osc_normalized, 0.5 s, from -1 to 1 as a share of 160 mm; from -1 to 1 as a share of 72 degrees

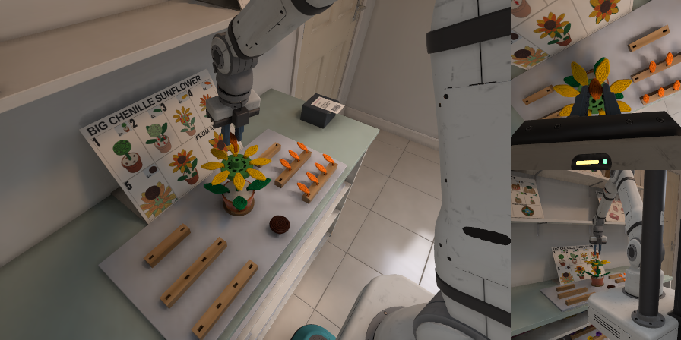R 584 -149 233, 14 -6 -99, -34 -94 1, 22. Base. Camera 218 222 644, 43 -55 -71, -78 -63 2

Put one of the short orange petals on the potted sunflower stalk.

[0.015, 0.034, -0.067, 0.000, 0.000, -0.004, 1.00, 0.000, 0.000, 0.000]
